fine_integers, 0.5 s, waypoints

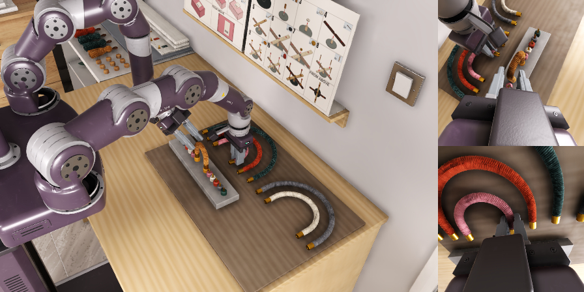R 583 -54 29, 1 0 -100, 4 -100 0, 15. L 455 2 117, 42 -57 -71, -90 -34 -26, 30. Base. Camera 36 -864 973, 37 64 -67, 86 -51 0
58300,-5397,2851,-31386,-551,-93,1526,45451,168,11748,21552,-16589,10813,3007,0,0,0

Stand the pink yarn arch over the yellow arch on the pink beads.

56705,-7420,6454,-30747,-634,-3541,0,47864,2581,13308,22251,-15200,7220,3607,11,9,-1
